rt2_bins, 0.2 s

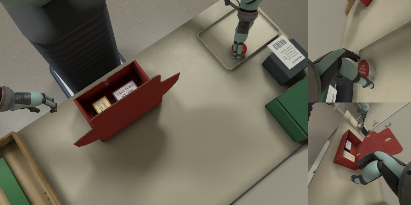R 384 -225 171, 14 0 -99, 46 88 6, 30, tips 12 18 104, 17 61 105, 3 61 105. L 539 451 37, 20 14 -97, -61 79 0, 77, tips 13 6 105, 18 -84 105, 3 -84 106. Base. Camera 747 -100 966, -23 18 -96, 59 80 1

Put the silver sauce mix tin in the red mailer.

0 128 128 128 128 128 128 159 128 128 128 128 128 128 128 128 128 128 128 120 128 128 128 13 128 128 128 128 128 128 128 128 128 128 128 128
